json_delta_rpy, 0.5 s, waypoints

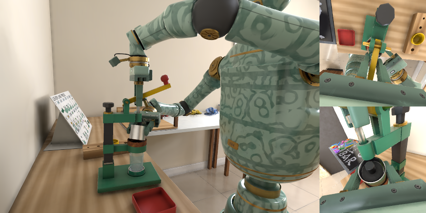R 489 -83 957, 44 86 -26, 89 -46 0, 57. L 490 -79 1061, 0 1 -100, 7 -100 -1, 21. Base. Camera 561 528 1141, -23 -96 -15, -97 23 3

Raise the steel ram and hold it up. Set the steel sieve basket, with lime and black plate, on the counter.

{"right": {"position": {"x": -1.9, "y": -4.4, "z": 9.7}, "rotation": {"roll": -1.7, "pitch": 0.6, "yaw": -0.3}, "grip": 0.42}, "left": {"position": {"x": -0.5, "y": 0.5, "z": 1.7}, "rotation": {"roll": -0.3, "pitch": -0.5, "yaw": 0.6}, "grip": 0.00}, "base": {"forward": 0.3, "left": 0.1, "turn_left": 0.0}}
